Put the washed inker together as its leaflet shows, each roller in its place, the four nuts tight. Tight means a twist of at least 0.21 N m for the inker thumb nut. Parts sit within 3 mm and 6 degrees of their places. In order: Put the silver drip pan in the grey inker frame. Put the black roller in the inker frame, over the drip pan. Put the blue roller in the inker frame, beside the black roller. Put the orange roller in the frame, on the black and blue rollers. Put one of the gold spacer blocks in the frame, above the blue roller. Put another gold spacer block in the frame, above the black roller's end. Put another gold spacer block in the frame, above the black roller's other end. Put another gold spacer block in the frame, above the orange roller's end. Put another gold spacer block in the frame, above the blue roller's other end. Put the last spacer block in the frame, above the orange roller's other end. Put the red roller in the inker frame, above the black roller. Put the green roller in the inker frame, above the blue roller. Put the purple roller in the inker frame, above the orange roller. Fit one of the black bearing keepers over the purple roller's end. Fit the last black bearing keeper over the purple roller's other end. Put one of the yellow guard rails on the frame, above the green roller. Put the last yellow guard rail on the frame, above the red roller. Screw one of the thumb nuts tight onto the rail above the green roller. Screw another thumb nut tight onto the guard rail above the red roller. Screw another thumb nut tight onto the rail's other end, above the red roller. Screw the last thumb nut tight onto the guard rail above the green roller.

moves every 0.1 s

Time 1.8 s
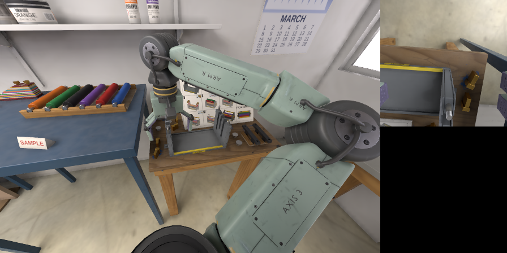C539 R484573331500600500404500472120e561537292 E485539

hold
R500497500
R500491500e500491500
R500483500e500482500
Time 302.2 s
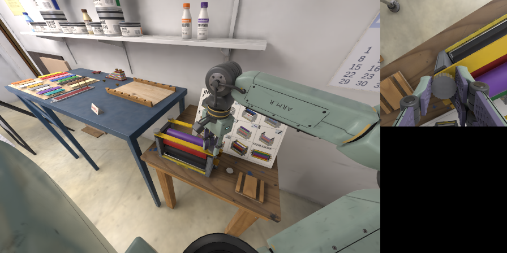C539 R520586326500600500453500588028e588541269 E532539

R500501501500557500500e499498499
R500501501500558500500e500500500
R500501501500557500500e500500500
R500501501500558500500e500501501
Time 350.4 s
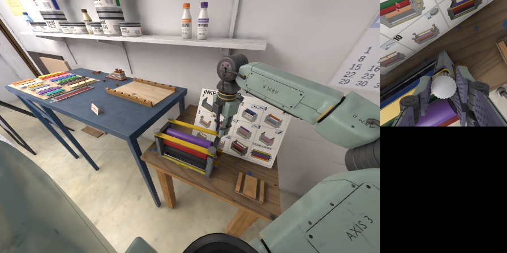C539 R532586351500600500543500410028e584541279 E532539

R500500500500559500500e500501500
R500500500500559500500e499497499
R500500500500556500500
R500500500500535500500
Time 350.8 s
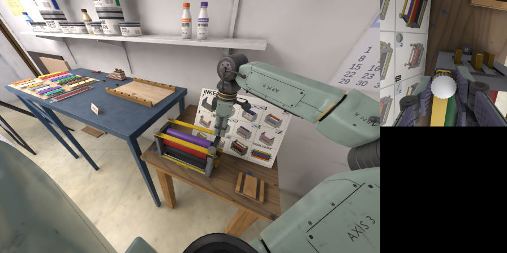C539 R532586351500600500460500408028e583538278 E532539

hold
hold
R500500500500500500500
R500500500500500500510
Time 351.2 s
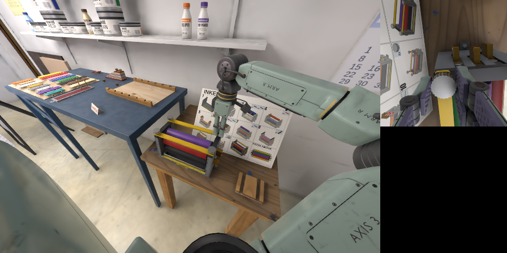C539 R532586351500600500450500413028e583537278 E532539

R500500500500497500507
R500500500500491500500
R500500500500472500500
R500500500500453500500
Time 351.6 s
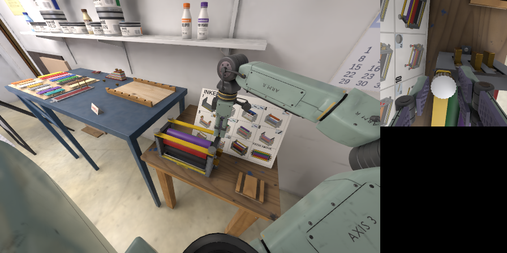C539 R532586351500600500477500403035e583539279 E532539

R500501500500443500500e507525511
R500501500500442500500
R500500500500441500500
R500500500500443500500e501508505
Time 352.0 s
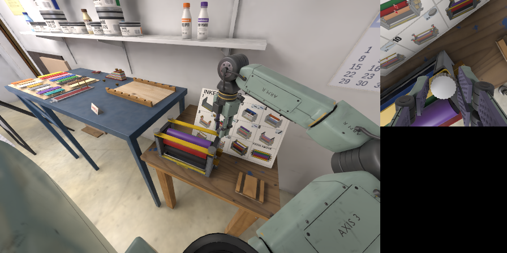C539 R532586351500600500559500419035e586548283 E532539

R500500500499441500500
R500500500500442500500e499499501
R500500501500442500500e499498500
R500500500500442500500e499495498
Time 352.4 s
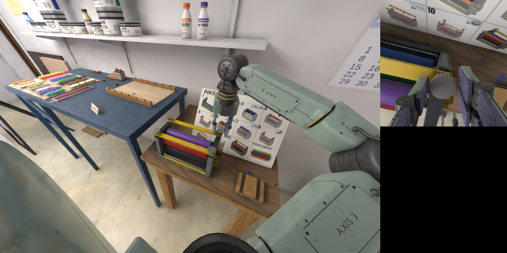C539 R532586352500600500600500492035e586549283 E532539

R500500500500441500500e500500500
R500500500500442500500e500498499
R500500500500442500500e500502501
R500500500500442500500e500499499
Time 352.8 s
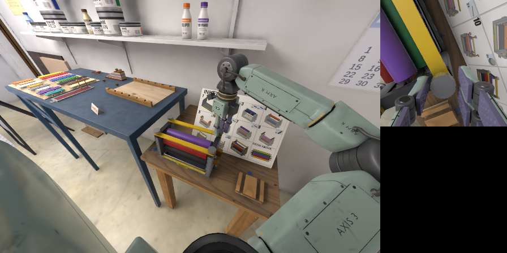C539 R532586351500600500570500571035e586549283 E532539

R500500500500442500500e500502501
R500499500500442500500e500499500
R500500500500442500500e500502502
R500500500500441500500e499498500
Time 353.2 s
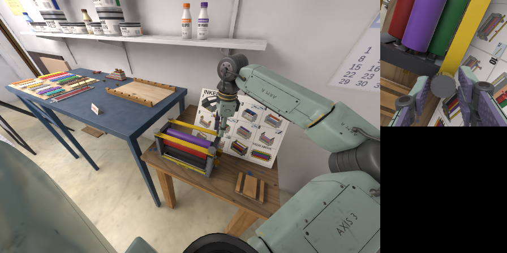C539 R532586352500600500491500600035e586550283 E532539

R499501500500441500500e500502501
R500500500500442500500e499498500
R500500500500443500500e500501501
R500500500500442500500e499499501
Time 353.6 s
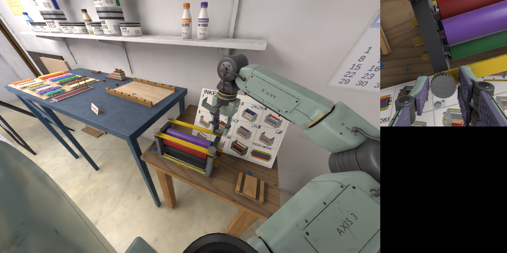C539 R532586352500600500419500559035e586550283 E532539

R500500500500442500500e499497500
R500500500500441500500e499497499
R500500500500442500500
R500500500500446500500
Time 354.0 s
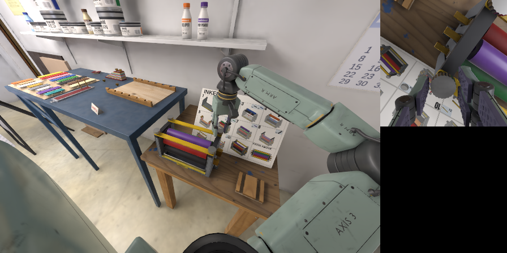C539 R532586352500600500401500485035e586550284 E532539

R500500500500467500500
R500500500500488499500
hold
R500500500500500500500
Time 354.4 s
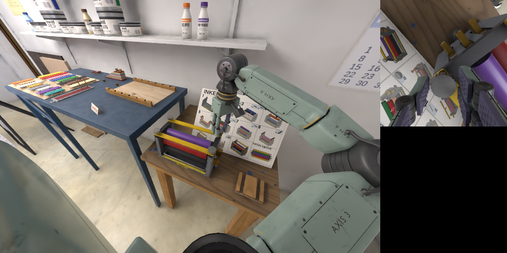C539 R532586352500600500410501457035e586553285 E532539

hold
R500500500500501500465
R500500500500503500500
R500500500500509500500
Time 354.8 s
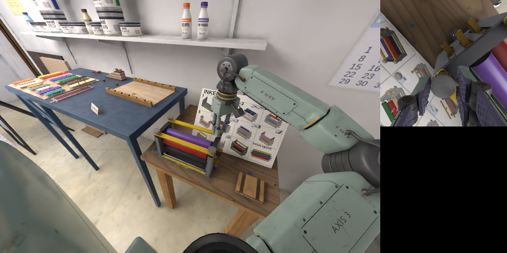C539 R532586352500600500408500460029e586553285 E532539

R500500500500528500500
R500500500500547500500
R500500500500557500500e496477490
R500500500500558500500
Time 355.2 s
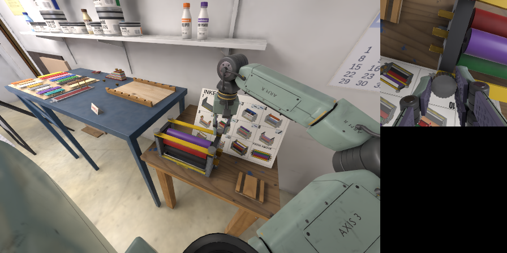C539 R532586352500600500401500517028e585547282 E532539

R500500500500558500500
R500500500500559500500e496486494
R500500500500558500500e498492496
R500500500500559500500e500500500
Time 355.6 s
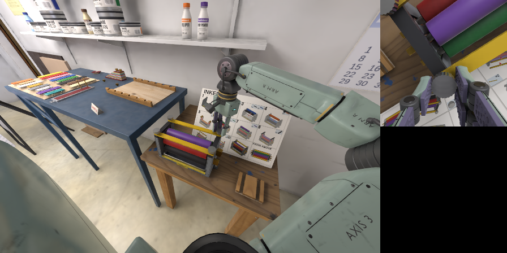C539 R532586351500600500458500591028e584541279 E532539

R500500500500558500500e500499500
R500500501500558500500e500501501
R500500501500558500500e500501501
R500500501500557500500e500500500
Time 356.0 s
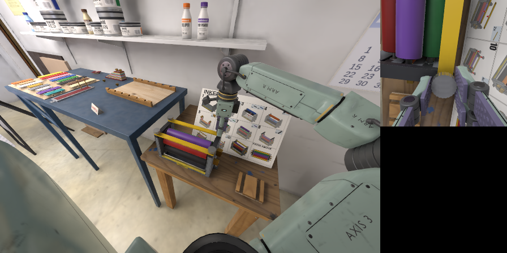C539 R532586351500600500541501591028e584541280 E532539

R500500501500558499500e501502501
R500500501500558499500e500499500
R500500501501560500500e501502500
R501500501501558500500e499497497
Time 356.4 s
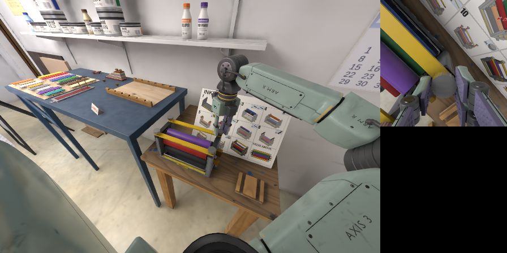C539 R532586351500600500596500527028e584541280 E532539

R501500501500558499500e500499499
R501500501500558499500e500499500
R501500500500558499500e500500500
R501500500500559499500e500501500
